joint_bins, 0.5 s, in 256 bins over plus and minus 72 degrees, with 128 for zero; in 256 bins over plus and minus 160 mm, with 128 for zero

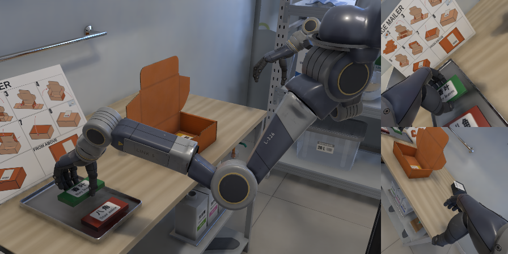R joints 74 29 -29 110 57 -106 -40, 393 -375 920, 9 4 -100, 90 43 10, 85, tips 15 -3 124, 21 96 125, 4 97 125, -13 97 122, -27 96 107. L joints 45 45 -32 64 36 -68 -22, 607 402 813, 0 0 -100, -100 10 0, 49, tips 16 -15 124, 21 -79 125, 4 -78 125, -13 -77 122, -27 -76 110. Torso joints 542. Base. Camera -22 970 1372, 44 -79 -43, -87 -50 2

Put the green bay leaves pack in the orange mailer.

128 128 128 128 128 128 128 224 128 128 128 128 128 128 128 128 128 128 128 128 128 128 128 127 135 129 144 138 106 123 91 128 128 128 128 128 128 128 128 128 128 128 128 128 128 128 128 128 128 128
